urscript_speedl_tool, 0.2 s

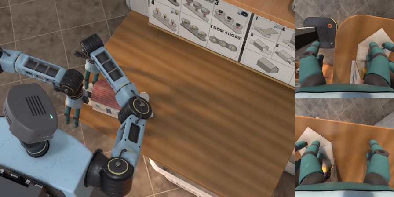R -277 1562 936, -6 100 4, 39 -1 92, 112, tips 18 -66 131, 19 66 131, -19 66 131, -19 -67 130. L -341 1562 783, -6 100 1, 38 1 92, 112, tips 19 66 131, 19 -66 131, -19 -66 131, -19 67 131. Camera 1582, -4 88 47, 100 5 0

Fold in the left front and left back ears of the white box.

speedl(in_tool([0.006, 0.008, -0.064, 0.00, 0.00, 0.00]), a=5) # right
rq_move(0) # right
set_thumb([0.000, 0.000, 0.000]) # right
set_index([0.000, 0.000, 0.000]) # right
set_middle([0.000, 0.000, 0.000]) # right
set_ring([0.000, 0.000, 0.000]) # right
speedl(in_tool([0.000, -0.010, -0.065, 0.00, 0.00, 0.00]), a=5) # left
rq_move(0) # left
set_thumb([0.000, 0.000, 0.000]) # left
set_index([0.000, 0.000, 0.000]) # left
set_middle([0.000, 0.000, 0.000]) # left
set_ring([0.000, 0.000, 0.000]) # left
